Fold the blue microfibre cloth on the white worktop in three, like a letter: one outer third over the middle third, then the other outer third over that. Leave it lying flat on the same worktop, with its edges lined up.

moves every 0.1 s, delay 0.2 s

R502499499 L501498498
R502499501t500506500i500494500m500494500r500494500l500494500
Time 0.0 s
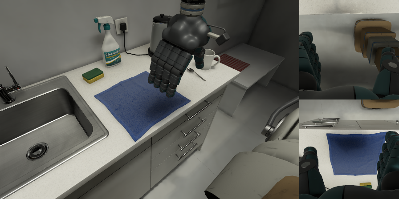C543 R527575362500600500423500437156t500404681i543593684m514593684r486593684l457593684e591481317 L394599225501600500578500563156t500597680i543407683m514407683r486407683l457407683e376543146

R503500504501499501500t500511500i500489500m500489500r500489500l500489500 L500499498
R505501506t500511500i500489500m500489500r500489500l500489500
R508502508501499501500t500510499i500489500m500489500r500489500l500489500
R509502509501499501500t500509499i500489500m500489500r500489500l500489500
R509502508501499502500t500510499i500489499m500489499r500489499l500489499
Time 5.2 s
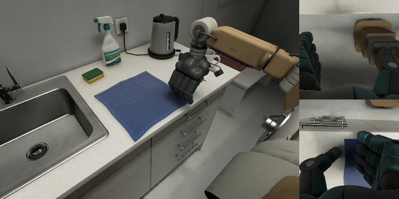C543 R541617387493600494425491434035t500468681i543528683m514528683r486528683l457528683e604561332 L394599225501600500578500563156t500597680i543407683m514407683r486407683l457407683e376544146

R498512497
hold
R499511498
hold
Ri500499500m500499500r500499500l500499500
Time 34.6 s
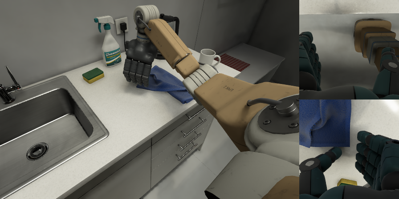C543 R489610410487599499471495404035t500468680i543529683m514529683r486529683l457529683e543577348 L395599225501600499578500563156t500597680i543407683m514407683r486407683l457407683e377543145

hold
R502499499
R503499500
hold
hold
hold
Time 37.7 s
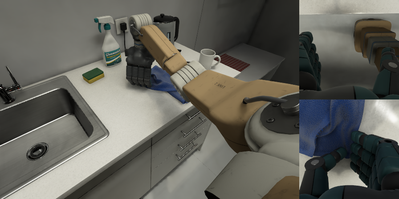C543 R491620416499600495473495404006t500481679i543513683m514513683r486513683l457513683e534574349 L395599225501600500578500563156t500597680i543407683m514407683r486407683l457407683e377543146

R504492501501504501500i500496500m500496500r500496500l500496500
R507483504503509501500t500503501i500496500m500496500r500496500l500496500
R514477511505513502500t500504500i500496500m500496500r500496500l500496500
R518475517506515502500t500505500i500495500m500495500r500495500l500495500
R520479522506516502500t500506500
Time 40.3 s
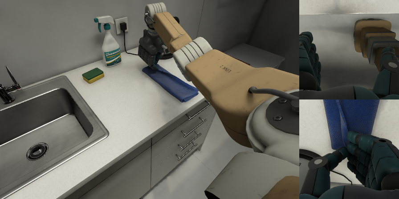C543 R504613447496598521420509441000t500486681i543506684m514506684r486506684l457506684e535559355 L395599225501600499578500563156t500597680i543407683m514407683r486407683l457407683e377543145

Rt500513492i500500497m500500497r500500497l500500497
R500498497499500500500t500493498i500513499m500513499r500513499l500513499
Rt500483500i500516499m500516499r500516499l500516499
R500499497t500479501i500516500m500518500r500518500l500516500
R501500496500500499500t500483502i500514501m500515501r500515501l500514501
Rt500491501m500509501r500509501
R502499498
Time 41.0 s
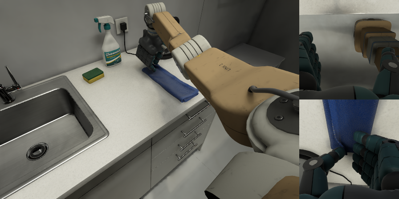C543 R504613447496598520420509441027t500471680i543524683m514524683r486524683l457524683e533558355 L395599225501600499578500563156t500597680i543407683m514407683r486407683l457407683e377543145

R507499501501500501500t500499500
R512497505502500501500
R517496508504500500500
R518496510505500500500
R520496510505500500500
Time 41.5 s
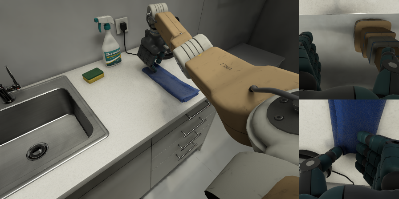C543 R508613450496597523420511441035t500468681i543529684m514529684r486529684l457529684e536557355 L395599225501600500578500563156t500597680i543407683m514407683r486407683l457407683e377543145

R519493509505500500500
R513486504503501500500
R509477499500503500500
R511469488496504500500
R516465477494504500500
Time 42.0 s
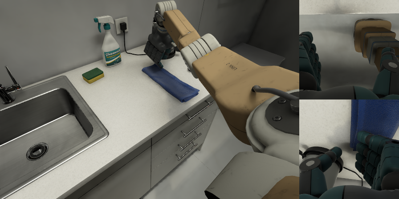C543 R516607454497596528419514443035t500468681i543529684m514529684r486529684l457529684e540556356 L395599225501600499578500563156t500597680i543407683m514407683r486407683l457407683e377543145

R521470469494505500500
R524477463494505500500
R524484460494505501500
R524487459494505501500
R524490458493505500500
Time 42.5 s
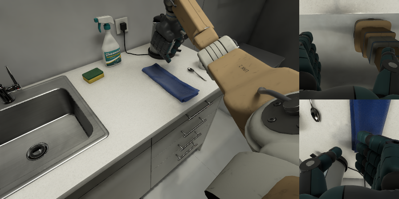C543 R527594438498598519414508449035t500468681i543529684m514529684r486529684l457529684e558560354 L395599225501600499578500563156t500597680i543407683m514407683r486407683l457407683e377543145

R524491458493505500500
R524493458494505501500
R524494457494505502500
R525495457493505501500
R524496459492505500500
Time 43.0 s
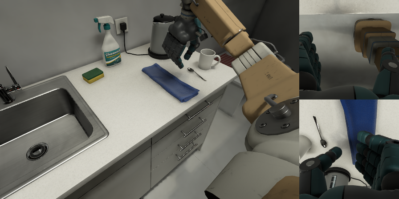C543 R539590415499600510410504457035t500468681i543529684m514529684r486529684l457529684e583559346 L395599225501600499578500563156t500597680i543407683m514407683r486407683l457407683e376543145

R520497466493504500500
R515498474495503500500
R508498485497502500500
R503498493
hold
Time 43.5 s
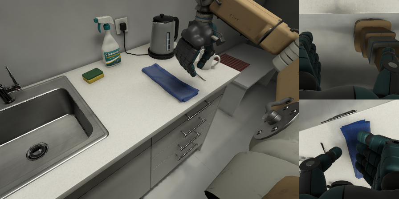C543 R548590401500600501407501462035t500468681i543529684m514529684r486529684l457529684e598550339 L394599225501600500578500563156t500597680i543407683m514407683r486407683l457407683e376544146

hold
hold
hold
hold
hold
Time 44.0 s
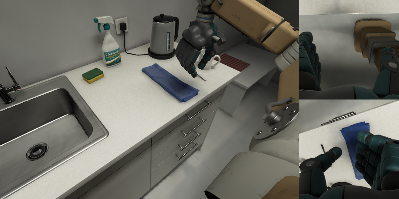C543 R548590400500600500407500462035t500468681i543529684m514529684r486529684l457529684e599549338 L394599225501600499578500563156t500597680i543407683m514407683r486407683l457407683e376544146

hold
hold
hold
hold
hold
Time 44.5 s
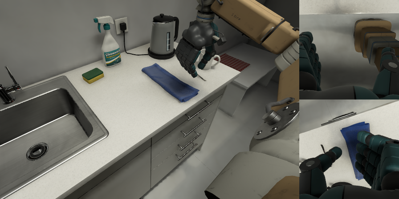C543 R548590400500600500407500462035t500468681i543529684m514529684r486529684l457529684e599549338 L394599225501600499578500563156t500597680i543407683m514407683r486407683l457407683e376544146

hold
hold
hold
hold
hold
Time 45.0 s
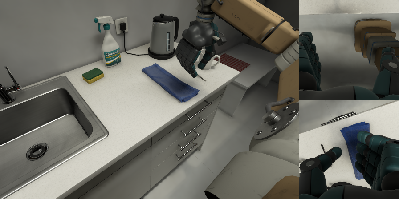C543 R548590400500600500407500462035t500468681i543529684m514529684r486529684l457529684e599549338 L394599225501600499578500563156t500597680i543407683m514407683r486407683l457407683e376544146

done
